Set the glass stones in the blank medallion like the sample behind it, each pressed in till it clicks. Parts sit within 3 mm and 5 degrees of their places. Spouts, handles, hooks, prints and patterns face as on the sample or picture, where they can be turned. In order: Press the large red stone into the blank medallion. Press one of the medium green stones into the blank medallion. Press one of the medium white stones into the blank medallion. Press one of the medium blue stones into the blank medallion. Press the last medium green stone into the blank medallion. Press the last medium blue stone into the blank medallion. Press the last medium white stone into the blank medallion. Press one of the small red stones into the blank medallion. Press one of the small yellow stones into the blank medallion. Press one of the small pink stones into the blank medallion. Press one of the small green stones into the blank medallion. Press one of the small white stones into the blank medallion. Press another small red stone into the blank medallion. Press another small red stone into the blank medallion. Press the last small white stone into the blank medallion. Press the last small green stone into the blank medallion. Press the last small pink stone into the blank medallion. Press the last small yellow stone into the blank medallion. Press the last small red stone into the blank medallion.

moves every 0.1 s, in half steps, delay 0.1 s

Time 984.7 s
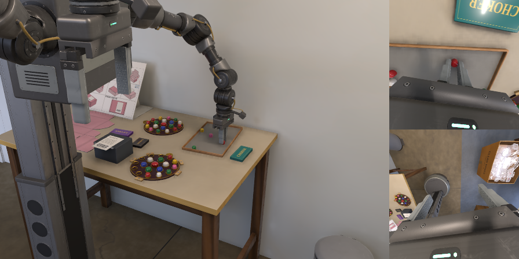C525 R469549375500600500472500404110e406472385 L529691627500600500446500416016e499570643

L469460476
L444476455
L428488444
L422494439
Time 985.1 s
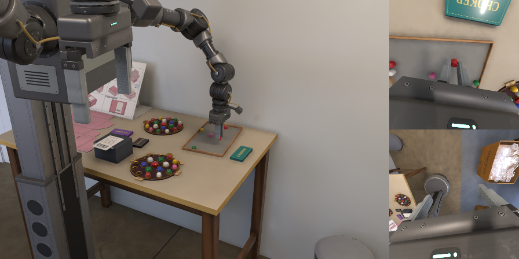C525 R469550375500600500472500404110e406472385 L523684622500600500446500416016e495564648

L419496436
L419498436
L419498436e505516491
L421498438e510520484
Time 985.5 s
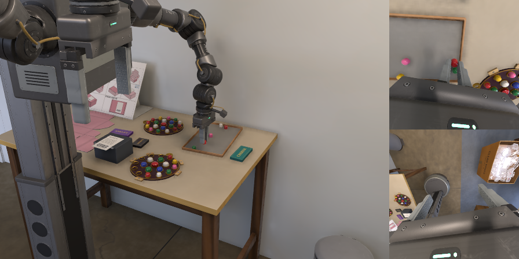C525 R469550375500600500472500404110e406472385 L506682609500600500446500416016e493566649

L421498438
L419500439
L418502437
L419502436
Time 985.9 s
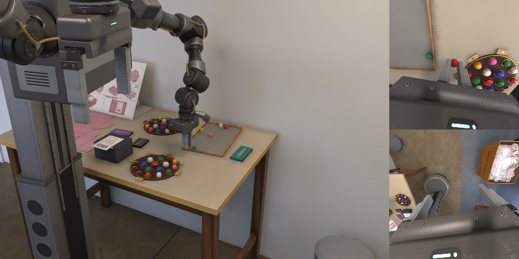C525 R469549375500600500472500404110e406472385 L488682595500600500446500416016e495572645

L419502436
L419502436
L419502436e523568423
L419502436
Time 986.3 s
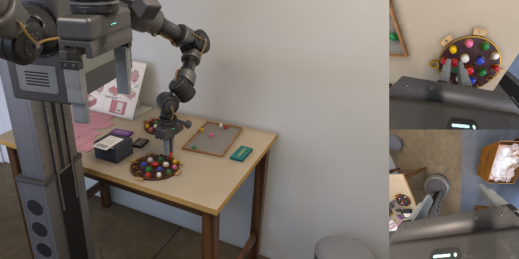C525 R469549375500600500472500404110e406472385 L470683582500600500446500416016e498585635

L421504438
L422508439
L431508448
L447508458e502556351
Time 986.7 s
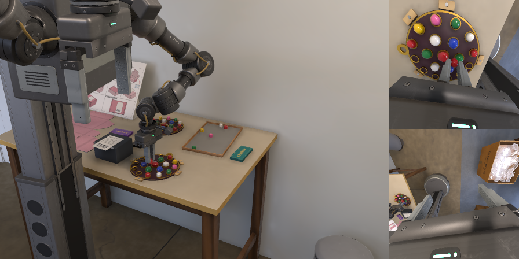C525 R469549375500600500472500404110e406472385 L452683568500600499446499416016e502602611

L466508473e503530384
L484506487e503512429
L495504497e499502470
hold
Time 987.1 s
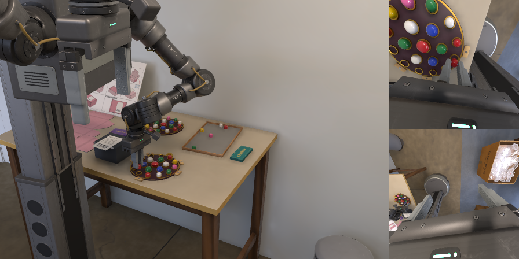C525 R469550374500600500472500404110e406472385 L444685561500600500446500416016e502610587

hold
hold
L498514501
L498530501
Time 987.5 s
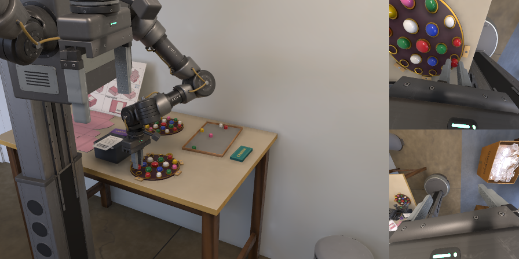C525 R469549375500600500472500404110e406472385 L444685561500600500446500416016e502610586

L500530503
L500522500
L500516500
L502514499e490500523
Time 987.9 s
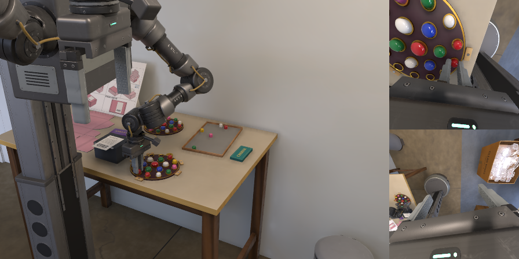C525 R469549375500600500472500404110e406472385 L444691562500600500446500416016e500609596

L502514499e489504519
Le494504505
hold
hold
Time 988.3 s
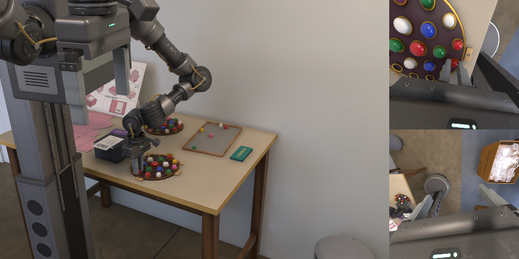C525 R468550374500600500472500404110e406472385 L444691562500600500446500416016e499609599

L499506498
L500500497502498499510
hold
L500500500500500500500
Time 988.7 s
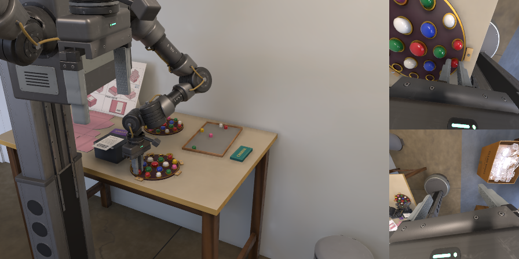C525 R469550375500600500472500404110e406472385 L444691562500600500447500415016e499610598

hold
L500498500
hold
hold
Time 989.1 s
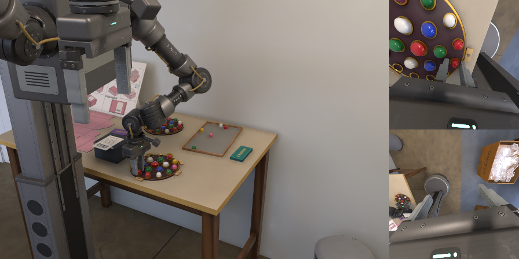C525 R469549375500600500472500404110e406472385 L444691562500600500447500415026e499610598

hold
L498482501
L503466508
L523470533
